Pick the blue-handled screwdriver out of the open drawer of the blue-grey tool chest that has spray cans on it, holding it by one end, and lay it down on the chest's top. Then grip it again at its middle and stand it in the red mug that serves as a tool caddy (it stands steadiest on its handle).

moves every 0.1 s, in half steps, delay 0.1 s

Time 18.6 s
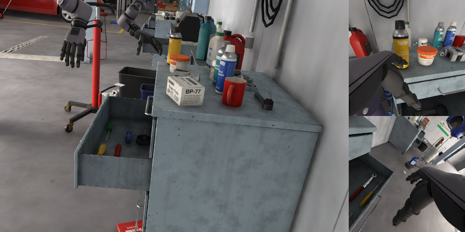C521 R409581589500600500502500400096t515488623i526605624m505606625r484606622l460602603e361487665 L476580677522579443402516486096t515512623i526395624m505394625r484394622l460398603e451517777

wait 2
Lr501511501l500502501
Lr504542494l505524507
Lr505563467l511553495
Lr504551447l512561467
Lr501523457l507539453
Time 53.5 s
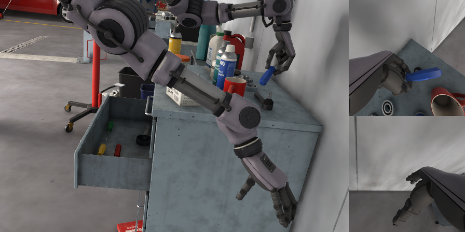C521 R566611411500600500585500448096t515488623i526605624m505606625r484606622l460602603e476517413 L596557545457590508412456519016t514467623i522433625m505439624r488458556l472460551e517517562

L461472494534514493500
L463472494533514491500
L465472493532514489500
L465474493531514485500
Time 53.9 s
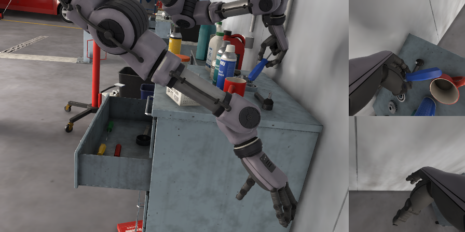C521 R566611411500600500585500448096t515488623i526605624m505606625r484606622l460602603e476517413 L587549545465586538411457517016t514467623i522433625m505439624r488458556l472460551e513518565

L467478492529512482500
L465478493528512480500
L466480490526512479500
L465480493523512478500
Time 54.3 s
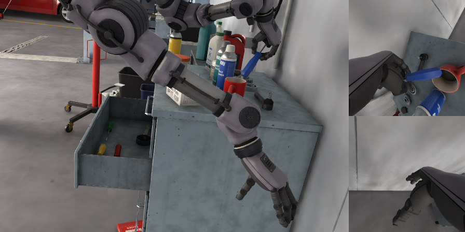C521 R566611411500600500585500448096t515488623i526605624m505606625r484606622l460602603e476517413 L581544545480580557408465516016t514467623i522433625m505439624r488458556l472460551e507521568

L465482493523514476500
L464482495524514475500
L462486496524512475500t505471488i498523492m500514494r500499500l500499499
L462488498522512474500
